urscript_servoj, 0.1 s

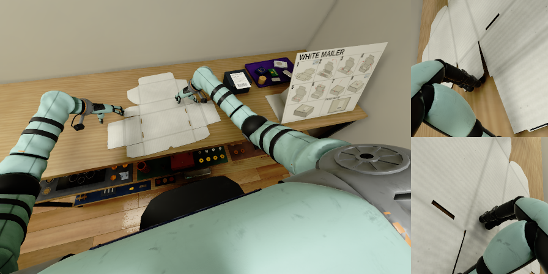R joints 46 12 -18 64 64 -80 -32, 592 -90 866, 22 -15 -96, 33 94 -7, 81, tips 13 -10 103, 17 88 105, 3 88 105. L joints 45 40 -28 63 95 -74 -46, 589 280 873, 20 15 -97, -33 94 8, 81, tips 13 11 103, 17 -85 106, 4 -89 105. Torso joints 306. Base. Head -17 58. Camera 87 -20 1416, 44 -16 -88, -30 -95 2
servoj([0.8040, 0.2159, -0.3064, 1.1158, 1.1252, -1.3971, -0.5575]) # right
rq_move(0) # right
set_thumb([0.013, -0.010, 0.103]) # right
set_index([0.017, 0.088, 0.105]) # right
set_middle([0.003, 0.088, 0.105]) # right
servoj([0.7779, 0.7003, -0.4881, 1.0962, 1.6582, -1.3001, -0.8113]) # left
rq_move(0) # left
set_thumb([0.013, 0.011, 0.103]) # left
set_index([0.017, -0.085, 0.106]) # left
set_middle([0.004, -0.089, 0.105]) # left
set_torso([0.306])
set_base([0.000, 0.000, 0.0000])
set_head([-0.3023, 1.0196])

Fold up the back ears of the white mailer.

servoj([0.8179, 0.2080, -0.3181, 1.0771, 1.1049, -1.3918, -0.5572]) # right
set_index([0.019, 0.090, 0.104]) # right
set_middle([0.003, 0.090, 0.105]) # right
servoj([0.7922, 0.6932, -0.4377, 1.0516, 1.7819, -1.3443, -0.8860]) # left
set_thumb([0.013, 0.010, 0.103]) # left
set_index([0.019, -0.093, 0.103]) # left
